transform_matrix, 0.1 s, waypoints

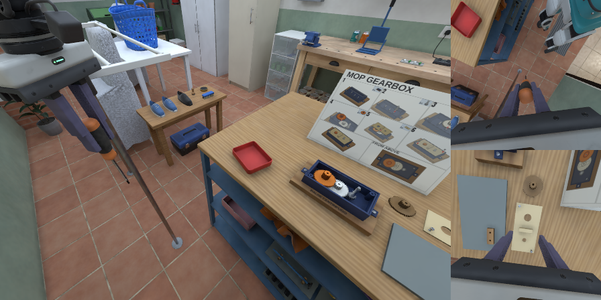R 329 -651 951, 0 1 -100, 72 -70 -1, 71. L 409 270 1139, 0 0 -100, -98 18 0, 29. Camera 151 3 1370, 71 2 -70, 3 -100 0
right matrix: 0.699 0.715 -0.001 0.329 0.715 -0.699 0.008 -0.651 0.005 -0.006 -1.000 0.951; gripper: 0.071
left matrix: -0.179 -0.984 0.000 0.409 -0.984 0.179 -0.003 0.270 0.003 -0.001 -1.000 1.139; gripper: 0.029

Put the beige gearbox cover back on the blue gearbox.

right matrix: 0.704 0.710 0.001 0.329 0.710 -0.704 0.004 -0.652 0.004 -0.002 -1.000 0.933
left matrix: -0.173 -0.985 0.000 0.409 -0.985 0.173 -0.003 0.269 0.003 0.000 -1.000 1.139; gripper: 0.000
